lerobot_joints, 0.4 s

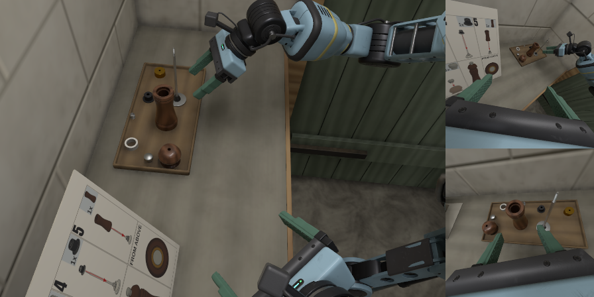R joints 33 45 -7 110 -134 67 5, 551 -370 140, 67 18 -72, 26 -97 0, 70. L joints 47 27 -22 141 -127 86 23, 413 81 280, 47 -68 -56, -68 -68 25, 110. Torso joints 451. Base. Camera 462 279 766, 2 -60 -80, -99 -9 5
{"right_j1.pos": 33.1, "right_j2.pos": 45.1, "right_j3.pos": -6.7, "right_j4.pos": 109.8, "right_j5.pos": -134.1, "right_j6.pos": 66.9, "right_j7.pos": 5.1, "right_grip.pos": 64, "left_j1.pos": 46.6, "left_j2.pos": 27.4, "left_j3.pos": -21.8, "left_j4.pos": 141.3, "left_j5.pos": -127.1, "left_j6.pos": 85.9, "left_j7.pos": 23.5, "left_grip.pos": 100, "t1.pos": 450.9, "forward.pos": 0.0, "left.pos": 0.0, "turn_left.pos": 0.0}

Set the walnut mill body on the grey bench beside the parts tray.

{"right_j1.pos": 38.3, "right_j2.pos": 41.4, "right_j3.pos": -11.1, "right_j4.pos": 102.1, "right_j5.pos": -136.2, "right_j6.pos": 64.3, "right_j7.pos": 2.4, "right_grip.pos": 64, "left_j1.pos": 46.6, "left_j2.pos": 27.4, "left_j3.pos": -21.8, "left_j4.pos": 141.3, "left_j5.pos": -127.1, "left_j6.pos": 85.9, "left_j7.pos": 23.5, "left_grip.pos": 100, "t1.pos": 450.9, "forward.pos": 0.0, "left.pos": 0.0, "turn_left.pos": 0.0}
